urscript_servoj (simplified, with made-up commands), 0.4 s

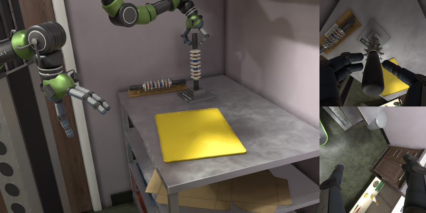R joints 4 -35 141 0 -110 1, 304 -238 1080, 57 -6 -82, 82 -7 57, 126, tips 0 -75 146, 12 74 147, -12 74 147. L joints 53 31 71 37 -87 112, 486 651 1077, -2 0 -100, 95 -32 -2, 37, tips 0 28 130, 12 -26 130, -12 -26 131. Torso joints 835. Base. Camera 699 -939 1435, -24 89 -39, 97 22 -7
right: servoj([0.0751, -0.6178, 2.4541, -0.0017, -1.9247, 0.0164])
right: rq_move(0)
right: set_thumb([0.000, -0.075, 0.146])
right: set_index([0.012, 0.074, 0.147])
right: set_middle([-0.012, 0.074, 0.147])
left: servoj([0.9220, 0.5335, 1.2306, 0.6418, -1.5234, 1.9491])
left: rq_move(181)
left: set_thumb([0.000, 0.028, 0.130])
left: set_index([0.012, -0.026, 0.130])
left: set_middle([-0.012, -0.026, 0.131])
set_torso([0.835])
set_base([0.000, 0.000, 0.0000])

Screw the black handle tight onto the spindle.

right: servoj([0.0712, -0.6169, 2.4536, -0.0017, -1.9251, 0.0200])
left: servoj([0.8416, 0.4083, 1.4297, 0.1748, -1.1630, 2.8763])
left: rq_move(212)
left: set_thumb([0.000, 0.016, 0.129])
left: set_index([0.012, -0.014, 0.130])
left: set_middle([-0.012, -0.014, 0.131])
